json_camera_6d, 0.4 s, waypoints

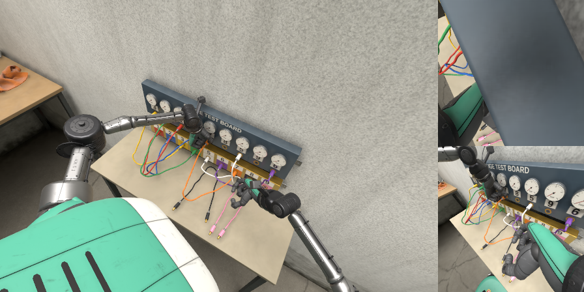R 42 178 772, -72 48 50, 9 -65 75, 15, tips 17 26 106, 17 68 108, 6 43 74, -10 40 66, -21 39 60. L -37 -11 974, 67 51 54, 67 -13 -73, 0, tips 15 -40 103, 18 -63 107, 6 -45 63, -10 -44 55, -22 -42 51. Base. Camera 967, 8 -63 -77
{"right": {"position": [0.042, 0.178, 0.772], "rotation": [-0.687, -0.589, -0.425, 0.091, -0.651, 0.754], "gripper": 0.015, "thumb": [0.017, 0.026, 0.106], "index": [0.017, 0.068, 0.108], "middle": [0.006, 0.043, 0.074], "ring": [-0.010, 0.040, 0.066], "little": [-0.021, 0.039, 0.060]}, "left": {"position": [-0.037, -0.011, 0.974], "rotation": [0.302, -0.851, 0.430, 0.674, -0.128, -0.727], "gripper": 0.000, "thumb": [0.015, -0.040, 0.103], "index": [0.018, -0.063, 0.107], "middle": [0.006, -0.045, 0.063], "ring": [-0.010, -0.044, 0.055], "little": [-0.022, -0.042, 0.051]}, "base": [0.000, 0.000, 0.000]}

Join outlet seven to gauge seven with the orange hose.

{"right": {"position": [0.038, 0.186, 0.784], "rotation": [-0.741, -0.476, -0.474, -0.047, -0.668, 0.743], "gripper": 0.015, "thumb": [0.017, 0.026, 0.106], "index": [0.017, 0.068, 0.108], "middle": [0.006, 0.043, 0.074], "ring": [-0.010, 0.040, 0.066], "little": [-0.021, 0.039, 0.060]}, "left": {"position": [-0.040, -0.011, 0.975], "rotation": [0.309, -0.852, 0.422, 0.667, -0.122, -0.735], "gripper": 0.000, "thumb": [0.015, -0.039, 0.104], "index": [0.018, -0.062, 0.107], "middle": [0.006, -0.045, 0.063], "ring": [-0.011, -0.043, 0.056], "little": [-0.022, -0.042, 0.051]}, "base": [0.001, 0.000, -0.001]}
